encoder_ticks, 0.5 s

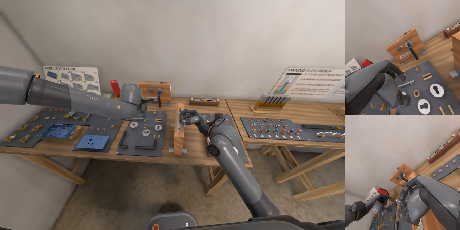R joints -10 25 -19 136 36 -40 88, 505 -63 223, 23 97 -6, 93 -23 -27, 0, tips 17 37 108, 24 51 109, 6 44 69, -13 41 61. L joints 110 59 -124 116 53 -48 106, 608 120 164, 0 0 -100, -99 -12 0, 25, tips 17 -18 123, 26 -75 125, 6 -44 74, -13 -40 67. Torso joints 704. Base. Camera 131 -6 612, 70 -5 -71, -7 -100 0
1939,2329,1835,3600,2458,1591,3052,0,17,37,108,24,51,109,6,44,69,-13,41,61,3304,2714,634,3370,2656,1497,3249,25,17,-18,123,26,-75,125,6,-44,74,-13,-40,67,704,0,0,2048

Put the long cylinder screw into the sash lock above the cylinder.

1933,2332,1834,3599,2461,1598,3047,0,18,40,107,24,48,107,6,44,69,-13,42,60,3304,2714,634,3370,2656,1497,3249,26,17,-18,123,26,-75,125,6,-44,75,-13,-40,67,704,0,0,2048
